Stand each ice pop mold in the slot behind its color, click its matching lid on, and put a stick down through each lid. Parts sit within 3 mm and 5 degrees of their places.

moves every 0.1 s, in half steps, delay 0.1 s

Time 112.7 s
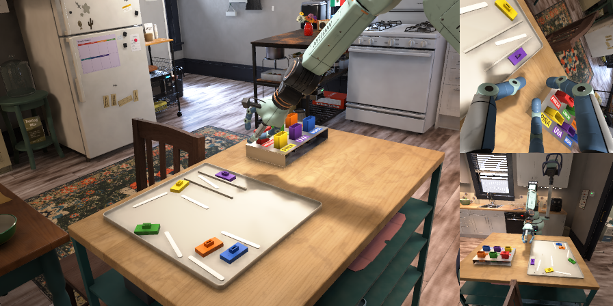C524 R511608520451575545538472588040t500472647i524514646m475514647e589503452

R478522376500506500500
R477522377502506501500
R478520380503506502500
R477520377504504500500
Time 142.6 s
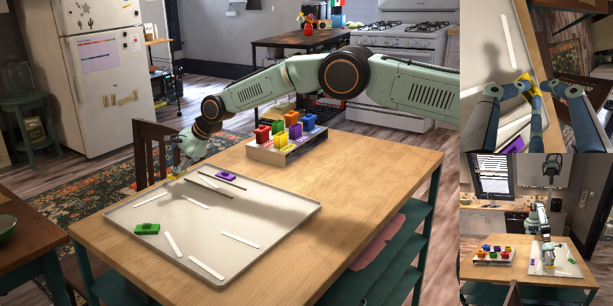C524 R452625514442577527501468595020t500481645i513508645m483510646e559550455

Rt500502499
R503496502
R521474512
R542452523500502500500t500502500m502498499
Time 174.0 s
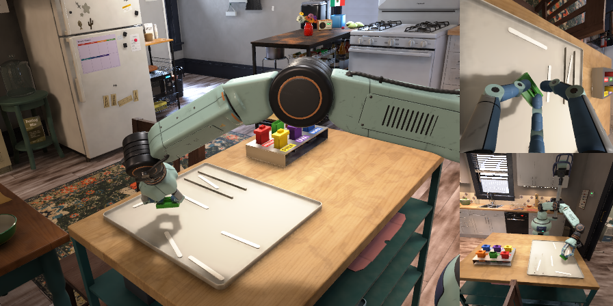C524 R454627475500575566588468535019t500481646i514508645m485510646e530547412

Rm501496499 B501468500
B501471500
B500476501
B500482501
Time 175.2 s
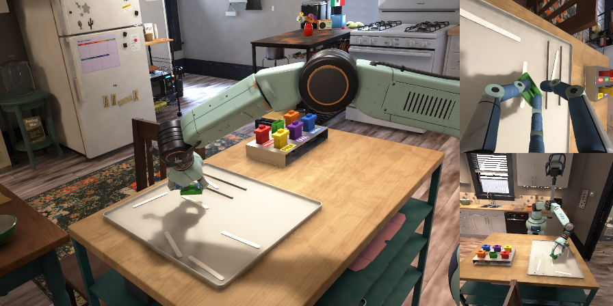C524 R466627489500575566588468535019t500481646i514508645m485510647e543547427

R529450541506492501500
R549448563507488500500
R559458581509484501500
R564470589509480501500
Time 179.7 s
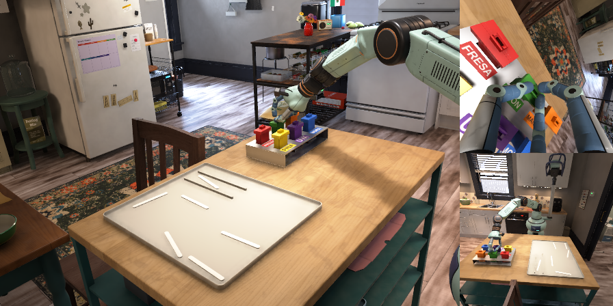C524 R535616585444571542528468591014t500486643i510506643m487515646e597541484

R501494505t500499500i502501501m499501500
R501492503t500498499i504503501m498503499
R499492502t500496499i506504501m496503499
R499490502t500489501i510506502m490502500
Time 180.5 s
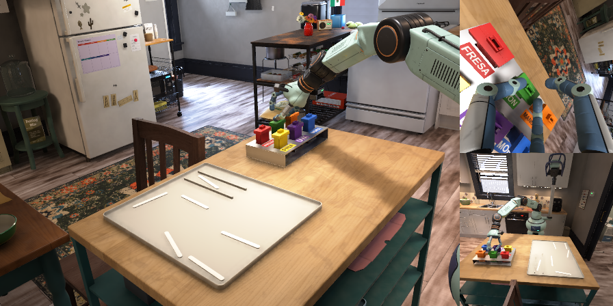C524 R535613586444572542527468591038t500472645i523513646m477516646e598539483

R500492500
R500494500m500499500
R500496500
R501498498
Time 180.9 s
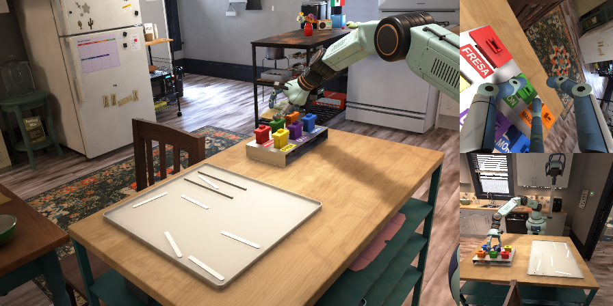C524 R535611586445572542527468591040t500472647i524514647m476515647e598538483

R501498498
hold
hold
hold
R492476474498502499500t500510500i491495500m509494500
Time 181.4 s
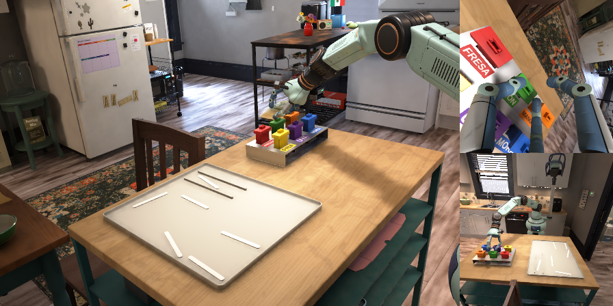C524 R535611586445572542527468591040t500472647i524514647m476514647e598538483

R481456445497504498500t500504499i494497498m506496498
R469462415493506496500t500504500i496498500m504498500
R458486394491508492500t500501499i498499499m502499499
R454504389489508491500t500508498i492495497m509495497
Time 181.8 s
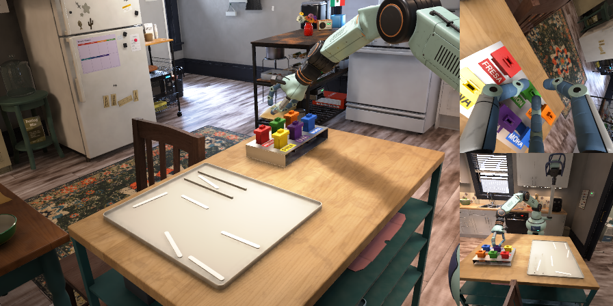C524 R532605575447574541529470591027t500477646i518511646m481511646e596525476

R453512387486510492500t500504500i497498500m503498500
R455516388486512492500t500503501i498499501m502499501
R454516389486512489500t500502499i497498499m503498499
R454518389486512489500t500499501i501500501m499500501
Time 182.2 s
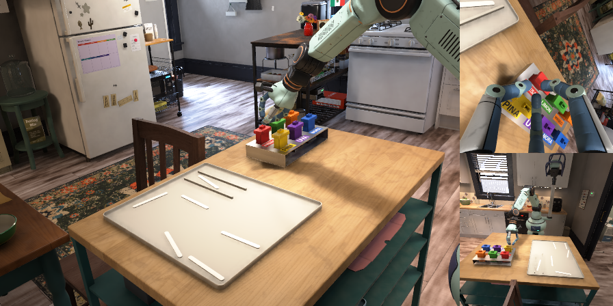C524 R522607551454580539535476591019t500482646i515509646m485509646e590513463

R454518389484514488500t500500501i501500501
R454516389484514488500t500499501m498501501
R456516390484514488500
R456516390483516490500
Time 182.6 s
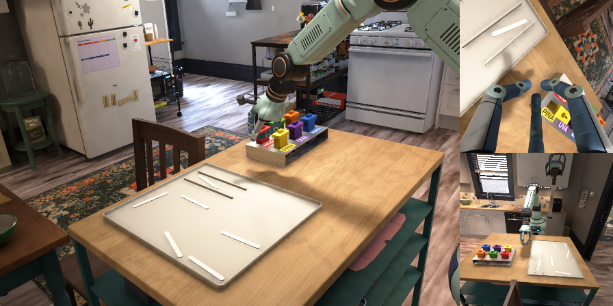C524 R512611526465587534541482589019t500482647i515509647m485508646e583507452

R454518389481516489500
R455516392484516488500
R455516392484516488500
R456518390483514490500
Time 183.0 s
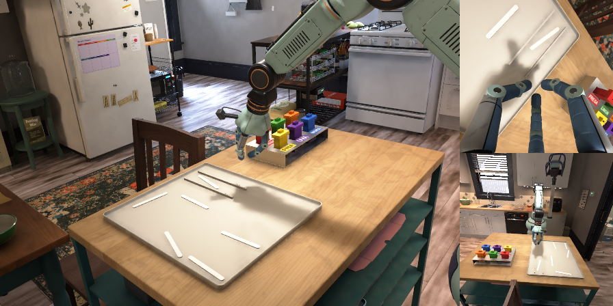C524 R503614502476593526550489586019t500483646i515509647m485508646e575507443

R455518388483514490500
R455516392483514490500
R456518390483514490500
R454520389486514489500
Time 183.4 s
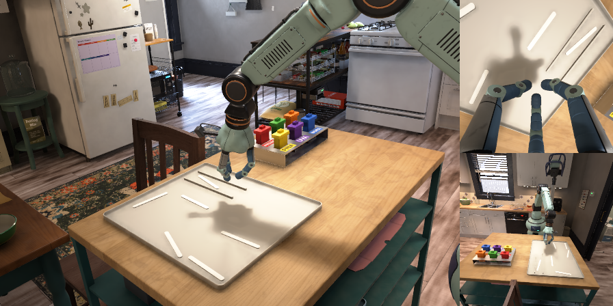C524 R494618478486598517559495581019t500483646i515509647m485508646e567510435

R454518389487512490500
R456516390486510492500
R454518389486510492500
R456522393488510493500
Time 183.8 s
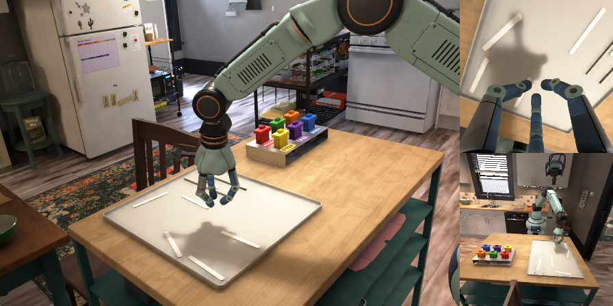C524 R484622453495600508566498575019t500483646i515509647m485508646e558516427

R459528397490508494500
R468534421492506498500
R479538448496504500500
R489530475
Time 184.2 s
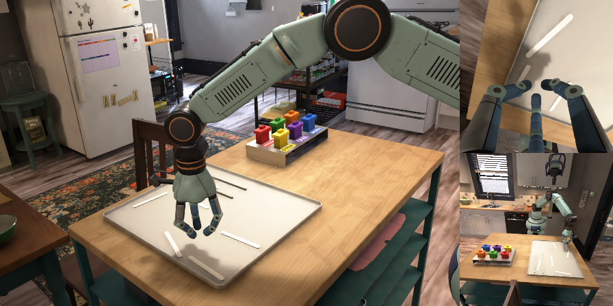C524 R475628432500600501571499571019t500483646i515509647m485508646e551524419

R495516488
hold
hold
R500500500
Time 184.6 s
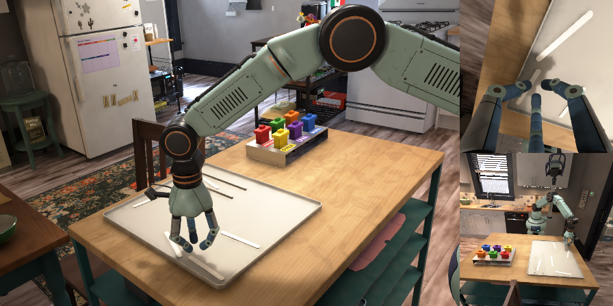C524 R474632428500600500571500570019t500483646i515509647m485508646e549527417

hold
R500504500
R498522499499500497500
R498542499500500496500
R498548499
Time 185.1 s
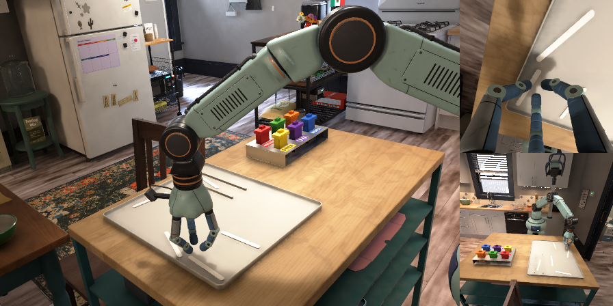C524 R474634428500600500571500570019t500483646i515509647m485508646e548528417

R498540499
R500522500
R503512499t500504500i496498500m504498500
hold
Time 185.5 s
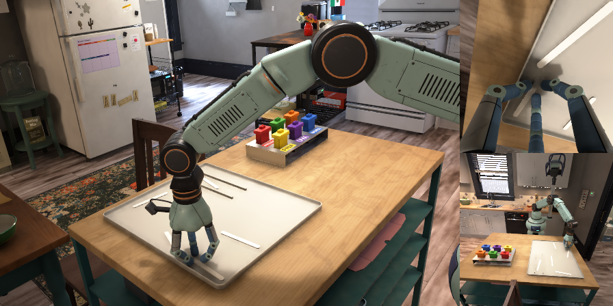C524 R473641428501600500571499570018t500483646i515509646m485508646e546533417

hold
Rt500503501i497498501m504498501
R502510501t500503501i497498501
Rt500498500i497498500m504498500
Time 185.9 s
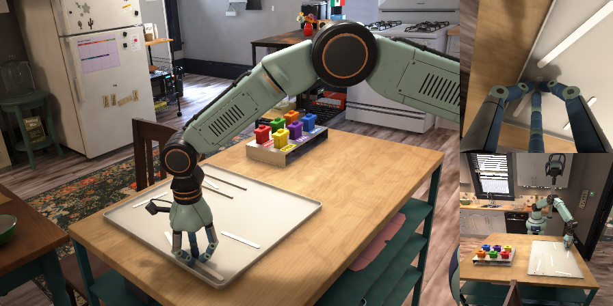C524 R473641427501600500571499570010t500487646i511507646m489507646e546533417

Rt500498500i495497500m499500500
Ri495497500
hold
Rt500501500i500499500m501500500
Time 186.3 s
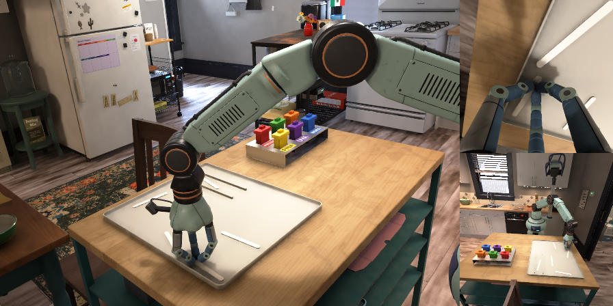C524 R474641428501600500571499570006t500486646i507505646m490505646e546533417

Rt500512494i487491490m516491490
Rt500523487i474484477m529484478
R501508498t500528481i467480466m534481468
R501498498i468480467
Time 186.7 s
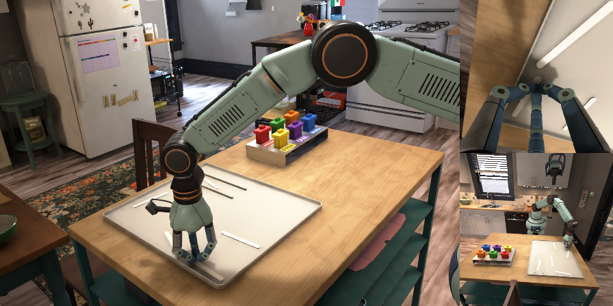C524 R473641428501600500571499570000t500489645i504504645m494505645e546533417

R503484499
R500464500
R500452500
R500458500
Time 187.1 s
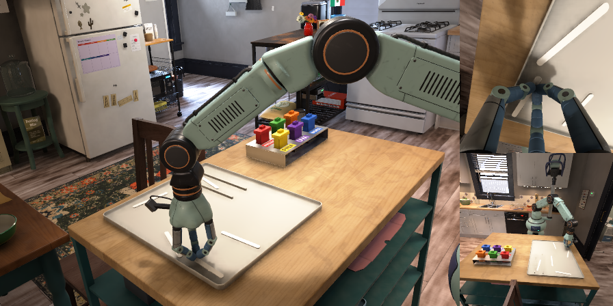C524 R474637428501600500571499570000t500490645i504504645m494505645e547531417

R500470500
R500482500498500499500
R500490500
hold
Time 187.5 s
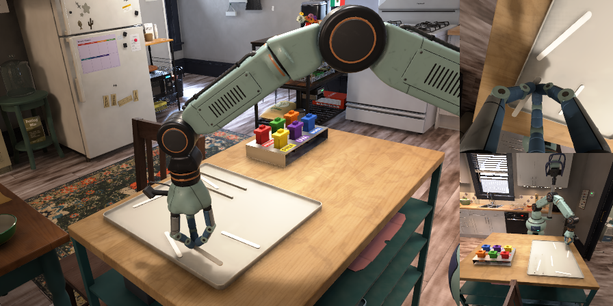C524 R474630427501600500571499570000t500490645i504504645m494505645e548527417

R500498500
hold
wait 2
B500498500
B500494500
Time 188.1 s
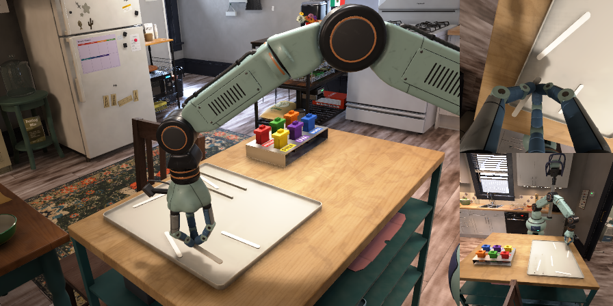C524 R474630428502600500571499570000t500490645i504504645m494505645e549527417

B500490500
B500485500
B500481499
B500477499
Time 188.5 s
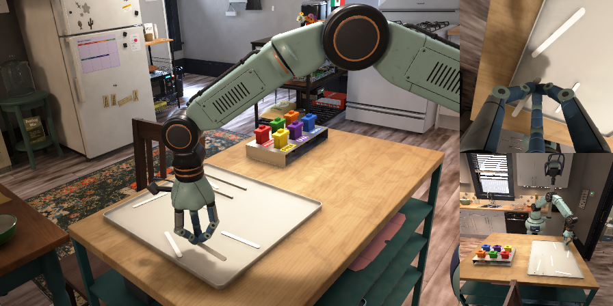C524 R476630430502600500571499570000t500490645i504504645m494505645e551527420

B499474499
B499472500
B500469500
B500466499
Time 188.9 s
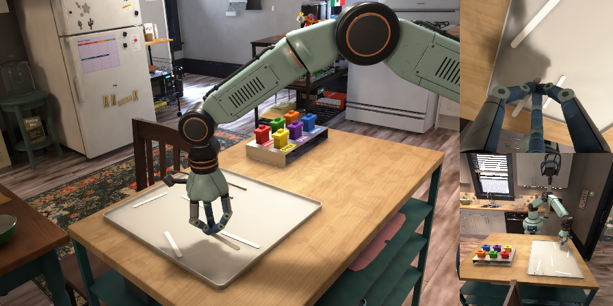C524 R484630439502600500571499570000t500490645i504504645m494505645e559527428

B500465499
B500463499
B499462499
B499462499
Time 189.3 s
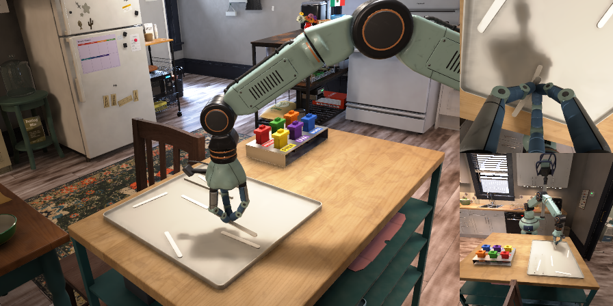C524 R494630451502600500571499570000t500490645i504504645m494505645e569527440

B500462499
B500463499
B500465499
B500466500
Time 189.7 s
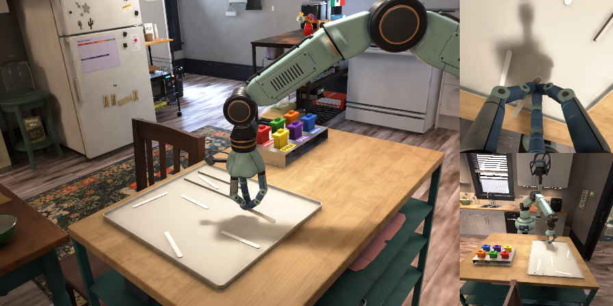C524 R505630464501600500572499570000t500490645i504504645m494505645e580527452

B499468500
B499470499
B500474499
B500477500
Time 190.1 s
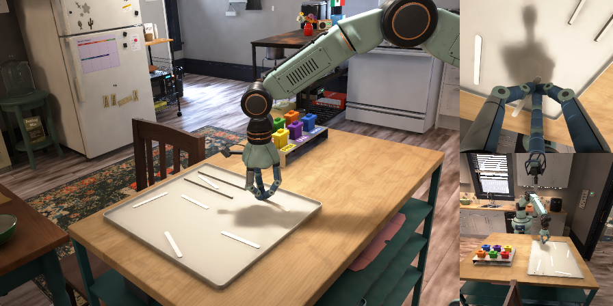C524 R515630474501600500572499570000t500490645i504504645m494505645e590527463

B500481500
B500485499
B500489499
B500493500
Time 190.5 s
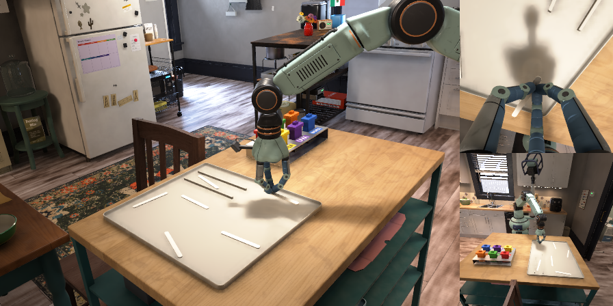C524 R521630481501600500572499569000t500490645i504504645m494505645e595527469

hold
hold
hold
R508476530503502506500
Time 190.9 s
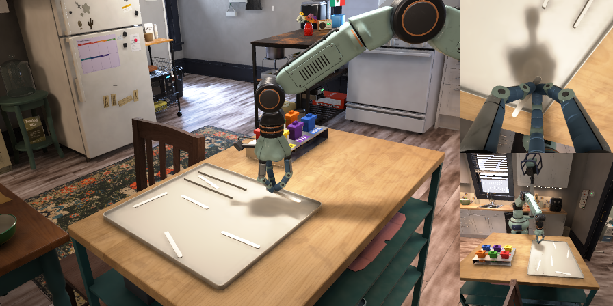C524 R522630482502600500572499569000t500490645i504504645m494505645e597527471

R520450565506504513500
R529440589508504521500
R530444599511504525500
R530448603515502530500
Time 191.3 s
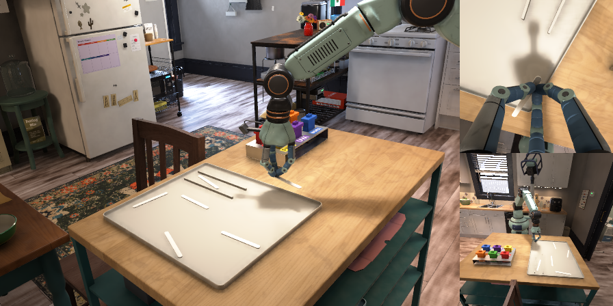C524 R525621494492600504573503568000t500490645i504504645m494505645e604517475

R530450606518502532500
R533450605522500534500
R533452605525498536500
R531452604527498537500
